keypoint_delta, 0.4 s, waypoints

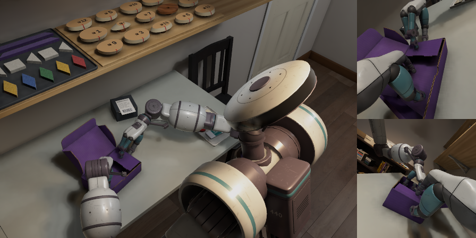R -158 1217 1010, -35 82 -45, -50 -57 -66, 24, tips 22 26 153, 22 87 154, 9 54 89. L -226 1264 899, -1 100 0, 12 0 -99, 47, tips 23 -12 154, 22 -104 155, 9 -54 93. Base. Camera 2087, 5 69 72, 100 -7 0

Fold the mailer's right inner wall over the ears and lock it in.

R473497464550520562552554565t500507499i501495499m500500500 L501520495501500489498498515t500513499i500499499m500500500 B500500500
